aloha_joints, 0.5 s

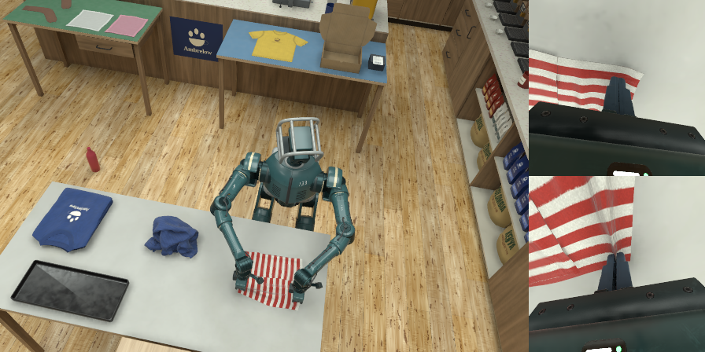R joints 99 16 -110 57 -73 80 -52, 598 -133 827, 1 0 -100, 100 0 1, 2. L joints 95 15 -102 53 100 -84 -53, 606 124 833, 0 -1 -100, 100 1 0, 0. Torso joints 267. Base. Camera 1462 -2 2618, -66 -7 -75, -18 98 7
[1.659, 0.259, -1.772, 0.919, 1.751, -1.473, -0.917, 0.00, 1.725, 0.288, -1.924, 0.995, -1.278, 1.391, -0.911, 0.02, 0.267, 0.000, 0.000, 0.000]

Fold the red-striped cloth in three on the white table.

[1.654, 0.244, -1.769, 0.885, 1.751, -1.476, -0.935, 0.18, 1.725, 0.288, -1.924, 0.995, -1.278, 1.391, -0.911, 0.00, 0.267, 0.000, 0.000, 0.000]
